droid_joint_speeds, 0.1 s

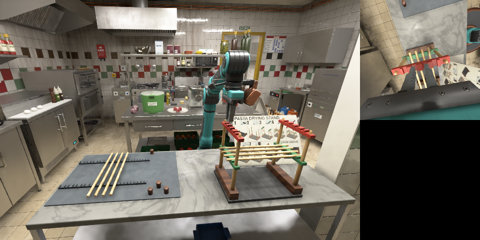R joints 26 9 61 0 110 -95, 639 -283 361, 0 0 -100, -93 36 0, 23. Base. Camera 1146 -753 589, -85 40 -34, 42 91 0

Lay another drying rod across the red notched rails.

[0.36, -0.09, 0.15, 0.01, -0.06, 0.18, 0.79, 0.000, 0.000, 0.00]
